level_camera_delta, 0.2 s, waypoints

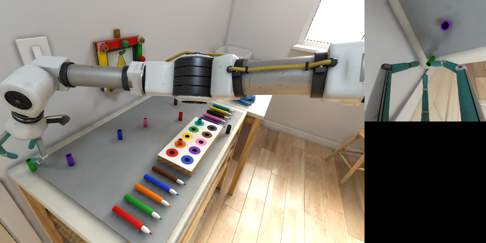R -442 450 427, -45 87 20, 5 24 -97, 39, tips 0 -26 199, 22 13 199, -23 13 200. Base. Camera 529, 5 56 83, 100 -9 0

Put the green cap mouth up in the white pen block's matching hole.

R501529499500500500478t500510500i491495500m509494500 B500500500
